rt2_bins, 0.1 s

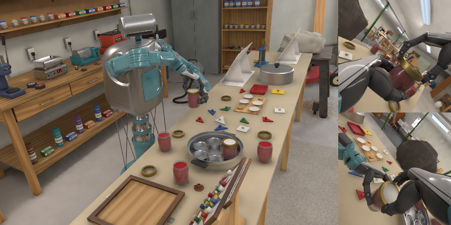R 453 -44 229, 0 0 -100, 95 32 0, 65, tips 16 5 124, 24 85 125, 6 85 125. L 452 -37 168, -35 -93 -9, -93 36 1, 63, tips 15 -8 124, 24 -86 125, 7 -86 125. Base. Camera 1085 -1378 818, -47 77 -44, 87 48 -8

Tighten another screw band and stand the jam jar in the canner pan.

0 128 127 128 128 128 91 121 128 128 128 128 128 128 128 128 128 128 129 128 128 128 133 128 128 128 128 128 128 128 128 128 128 128 128 128
